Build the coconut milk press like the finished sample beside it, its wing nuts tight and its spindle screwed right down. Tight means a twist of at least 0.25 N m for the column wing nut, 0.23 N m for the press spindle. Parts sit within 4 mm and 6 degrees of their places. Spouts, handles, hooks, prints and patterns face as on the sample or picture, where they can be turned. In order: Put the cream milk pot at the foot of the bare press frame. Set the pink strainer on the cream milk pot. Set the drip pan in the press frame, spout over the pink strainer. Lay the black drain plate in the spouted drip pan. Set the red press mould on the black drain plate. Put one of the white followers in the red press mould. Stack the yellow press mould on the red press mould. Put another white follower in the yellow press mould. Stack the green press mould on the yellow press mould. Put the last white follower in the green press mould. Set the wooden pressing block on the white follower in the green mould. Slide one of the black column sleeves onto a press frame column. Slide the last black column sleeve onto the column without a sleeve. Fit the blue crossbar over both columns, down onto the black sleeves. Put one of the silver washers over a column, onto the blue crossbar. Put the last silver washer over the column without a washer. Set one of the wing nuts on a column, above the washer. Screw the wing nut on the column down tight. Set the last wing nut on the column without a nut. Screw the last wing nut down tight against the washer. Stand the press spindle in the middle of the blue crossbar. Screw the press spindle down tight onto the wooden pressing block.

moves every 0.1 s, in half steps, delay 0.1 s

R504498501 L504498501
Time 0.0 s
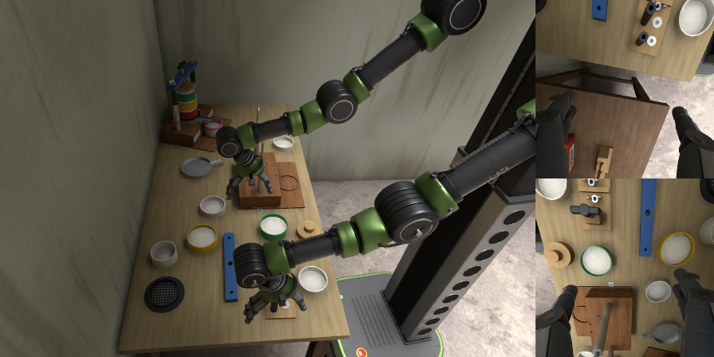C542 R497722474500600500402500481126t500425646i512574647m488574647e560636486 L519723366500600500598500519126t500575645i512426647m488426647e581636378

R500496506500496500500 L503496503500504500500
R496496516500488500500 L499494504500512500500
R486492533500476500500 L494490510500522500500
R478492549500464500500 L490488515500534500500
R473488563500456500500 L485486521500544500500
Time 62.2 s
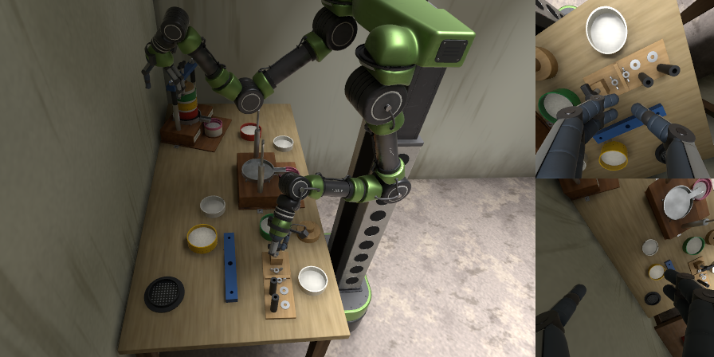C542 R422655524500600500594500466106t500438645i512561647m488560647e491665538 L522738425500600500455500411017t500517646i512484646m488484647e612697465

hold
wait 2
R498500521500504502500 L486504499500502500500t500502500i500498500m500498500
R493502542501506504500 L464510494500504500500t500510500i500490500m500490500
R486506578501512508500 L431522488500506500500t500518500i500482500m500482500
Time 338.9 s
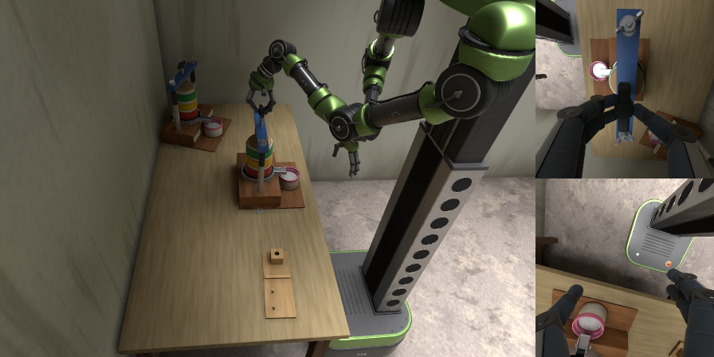C542 R595743543500600500547500412115t500433645i512565647m488565647e621652604 L505684546504600502400504496016t500518645i512484646m488485646e573651481

L512500498498500502500t500503500i500497500m500497500
L512500498t500503500i500496500m500496500
L514500498t500511499i500487500m500486500
L514500498t500521499i500480500m500479500
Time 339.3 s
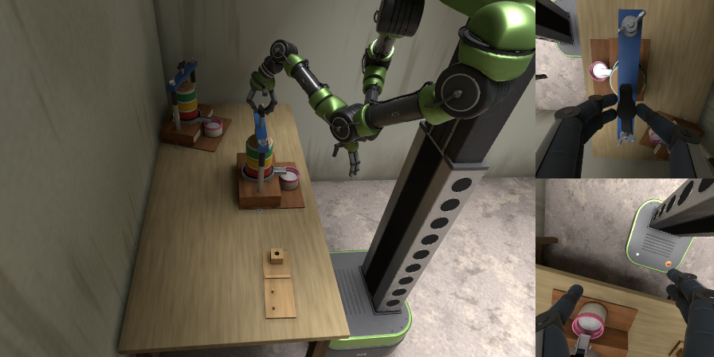C542 R595743543500600500547500412115t500433645i512565647m488565647e621652604 L506684547503600501400503496025t500523645i512481646m488482646e573652481

L514500498500500502500t500532498i500474500m500474500
L512498500t500528500i500473500m500473500
L512498500t500515500
L512498500500500502500t500504501
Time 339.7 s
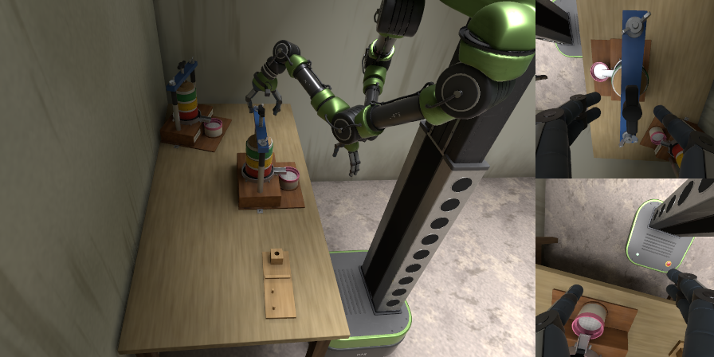C542 R595743543500600500547500412115t500433645i512565647m488565647e621652604 L508684546503600501400503496081t500553645i512455647m488456647e575653481

L512498498498500502500
L514498498m500498500
L514498499498500502500t500499500
L514500499
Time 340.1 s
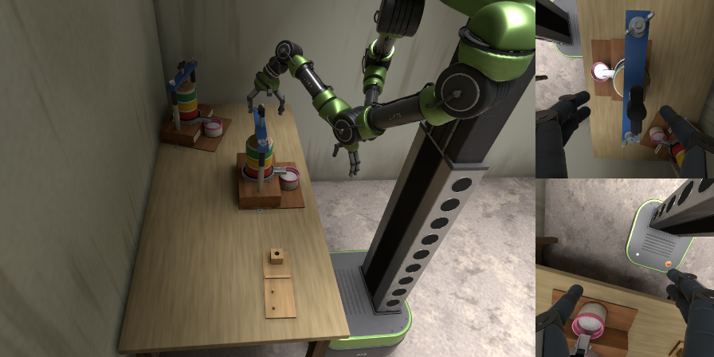C542 R595743543500600500547500412115t500433645i512565647m488565647e622652604 L509684547502600501400502496095t500557646i512445647m488445647e576654481

L514500499
L516500501500500502500
L520498519
L525498538
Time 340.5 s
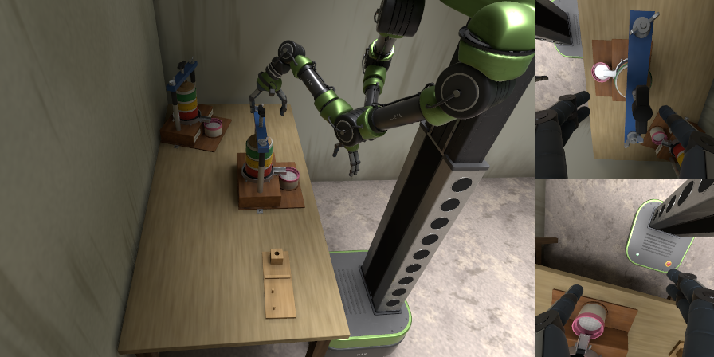C542 R595743543500600500547500412115t500433645i512565647m488565647e622652604 L511684547501600500400501496094t500556645i512445647m488445647e577655481

L539498546
L554500539
L564500517
L570500495
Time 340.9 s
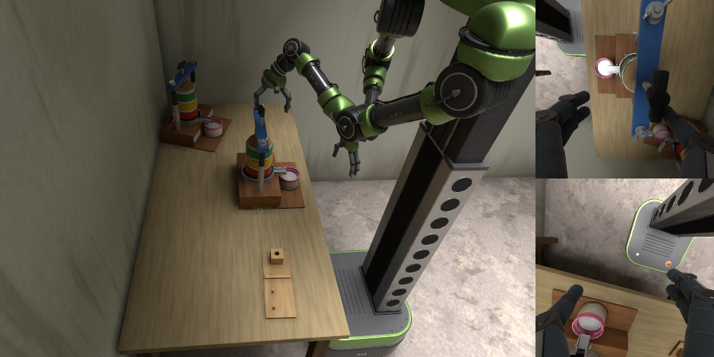C542 R595743543500600500547500412115t500433645i512565647m488565647e622652604 L516684553500600500400500496096t500558645i512445647m488445647e579653484

L561500469
L550500448t500496501
L523500435
L498502431t500496501
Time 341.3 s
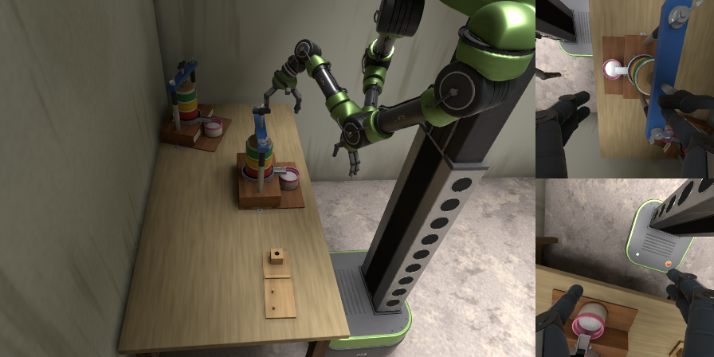C542 R595743543500600500547500412115t500433645i512565647m488565647e621652604 L525685551500600500400500497097t500558645i512445647m488445647e585659481

L471502438
L451502452
L439502476t500501500
L435502502t500503499
